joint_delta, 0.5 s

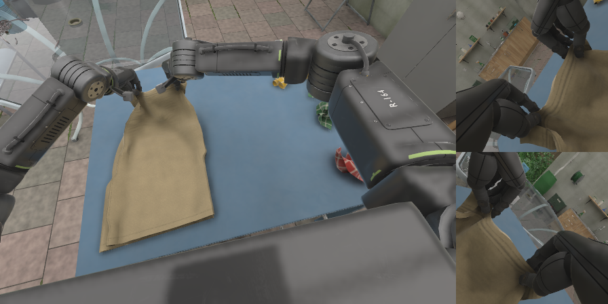R joints 84 16 -96 83 42 -54 60, 626 44 898, 19 2 -98, 90 40 18, 1, tips 14 30 104, 19 44 106, 3 42 107, -11 39 102, -23 40 92. L joints 52 41 -52 99 40 -62 25, 618 165 897, 19 1 -98, -92 36 -17, 0, tips 17 -42 101, 19 -53 108, 3 -38 103, -10 -39 102, -24 -40 92. Torso joints 678. Base. Head -12 60. Camera 120 -13 1331, 48 -10 -87, -21 -98 0

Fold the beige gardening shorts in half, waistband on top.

R523556493677371416618499t505541473i495472484m503484491r500499500l500500500 L456563524667409478582500t503471478i496534483m502508495r500500500l500500500 T498 E499499
